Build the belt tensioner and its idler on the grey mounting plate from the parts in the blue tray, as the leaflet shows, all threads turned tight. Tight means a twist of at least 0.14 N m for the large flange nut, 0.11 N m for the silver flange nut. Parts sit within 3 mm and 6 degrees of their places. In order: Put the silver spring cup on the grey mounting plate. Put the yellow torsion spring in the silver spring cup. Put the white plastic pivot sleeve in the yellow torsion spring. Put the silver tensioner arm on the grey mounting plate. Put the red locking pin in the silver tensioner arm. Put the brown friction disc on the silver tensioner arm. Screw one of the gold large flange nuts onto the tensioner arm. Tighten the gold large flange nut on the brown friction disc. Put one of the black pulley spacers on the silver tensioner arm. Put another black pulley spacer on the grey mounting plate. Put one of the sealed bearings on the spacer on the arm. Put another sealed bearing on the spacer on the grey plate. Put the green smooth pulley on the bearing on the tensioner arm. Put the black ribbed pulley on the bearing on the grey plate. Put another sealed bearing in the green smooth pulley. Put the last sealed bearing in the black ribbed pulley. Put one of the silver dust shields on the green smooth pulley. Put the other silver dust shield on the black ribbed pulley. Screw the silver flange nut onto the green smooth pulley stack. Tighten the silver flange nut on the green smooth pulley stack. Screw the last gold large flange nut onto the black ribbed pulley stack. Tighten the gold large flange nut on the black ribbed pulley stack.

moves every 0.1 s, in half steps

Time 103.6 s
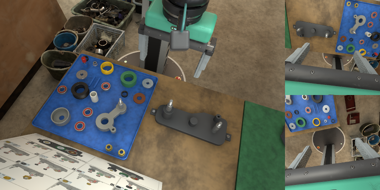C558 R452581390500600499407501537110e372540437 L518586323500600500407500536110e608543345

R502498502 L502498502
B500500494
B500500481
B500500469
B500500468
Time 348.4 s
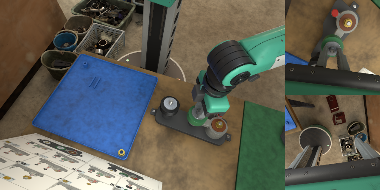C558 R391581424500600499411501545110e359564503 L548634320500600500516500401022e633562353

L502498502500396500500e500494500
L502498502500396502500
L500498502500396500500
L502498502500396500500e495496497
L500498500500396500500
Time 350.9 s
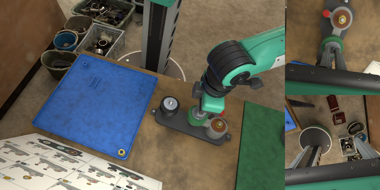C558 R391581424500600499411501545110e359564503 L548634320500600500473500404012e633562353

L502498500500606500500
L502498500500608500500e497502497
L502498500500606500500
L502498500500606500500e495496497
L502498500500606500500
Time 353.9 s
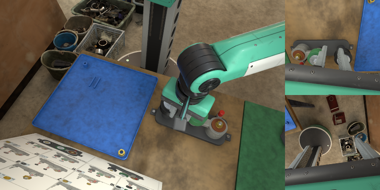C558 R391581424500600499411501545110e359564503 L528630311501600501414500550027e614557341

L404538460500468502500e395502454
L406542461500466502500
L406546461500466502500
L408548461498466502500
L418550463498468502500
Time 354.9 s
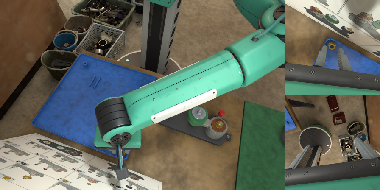C558 R391581424500600499411501545110e359564503 L491651295500600501400500500027e573566328

hold
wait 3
L504498501
hold
L504498501
hold
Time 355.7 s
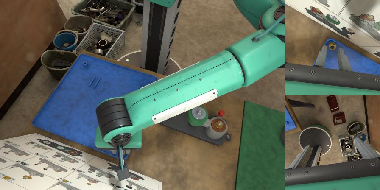C558 R391581424500600499411501545110e359564503 L491651295500600500400500500027e573566328

hold
hold
L502498500500500500473
hold
hold
L503498503
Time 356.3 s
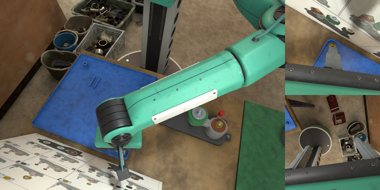C558 R391581424500600499411501545110e359564503 L491651295500600500400500500000e573566328

L503502503500494500500e494494501
L502508502500486502500e494502499
L502514502500478502500e490506498
L503520503500476500500e490512498
L502516500500482500500
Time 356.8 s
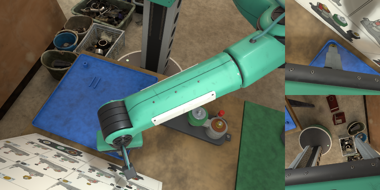C558 R391581424500600499411501545110e359564503 L491654295500600500401500484000e572566328

L502512502500490500500
hold
L503502503
L501502504
L498502508
L493502513
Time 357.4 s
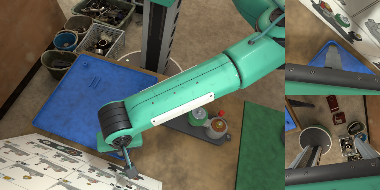C558 R391581424500600499410501545110e359564503 L491655296500600500402500482000e571567328

L490502516
L488502518
L488502516
L491502514
L493502515
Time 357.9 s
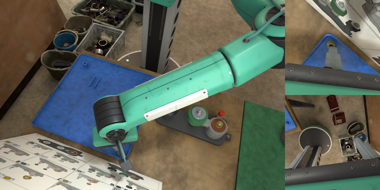C558 R391581424500600499411501545110e359564503 L488655299500600500402500482000e570566328

L495502511
hold
L499498504
L502490502
L502480500500500502527
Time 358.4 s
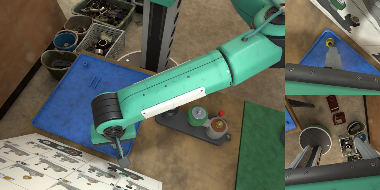C558 R391581424501600499411501545110e359564503 L487654300500600500402500482000e569566328

L502474500
L502478500500500500500
L504488501
hold
hold
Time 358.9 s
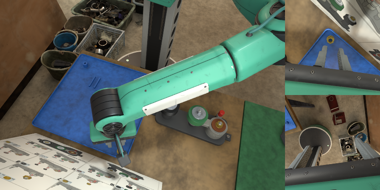C558 R391581424500600499411501545110e359564503 L487650300500600500402500482027e570564328

L502498500
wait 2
L507506495500500500495
L512514490500498500500
L515522487
L516524485500498502500
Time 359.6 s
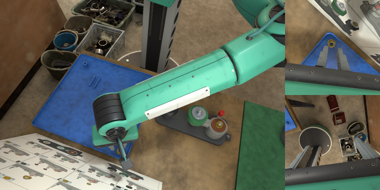C558 R391581424500600499411501545110e359564503 L488653298500600500402500481022e571566328

L512520490500498502500
L507514497500498500500
hold
hold
hold
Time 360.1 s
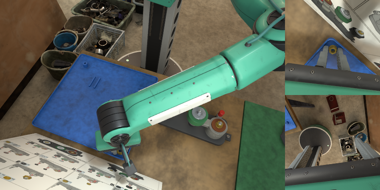C558 R391581424500600499411501545110e359564503 L490657297500600500402500480022e571568328

L502498502500500500478
hold
hold
hold
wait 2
L502486500
